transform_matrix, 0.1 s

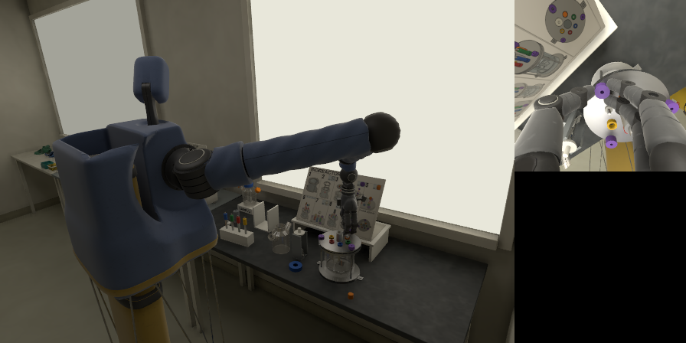R 742 -362 183, 0 0 -100, -62 -78 0, 16, tips 0 -20 176, 15 20 178, -15 17 177. Base. Camera -448 -1109 954, 63 71 -33, 73 -68 -6
matrix: 0.781 -0.624 -0.003 0.742 -0.624 -0.781 -0.001 -0.362 -0.002 0.002 -1.000 0.183; gripper: 0.016; thumb: 0.000 -0.020 0.176; index: 0.015 0.020 0.178; middle: -0.015 0.017 0.177
base: 0.000 0.000 0.000

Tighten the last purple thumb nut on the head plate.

matrix: 0.444 -0.896 -0.001 0.742 -0.896 -0.444 -0.003 -0.363 0.002 0.002 -1.000 0.183; gripper: 0.001; thumb: 0.000 -0.011 0.173; index: 0.015 0.014 0.176; middle: -0.015 0.012 0.175
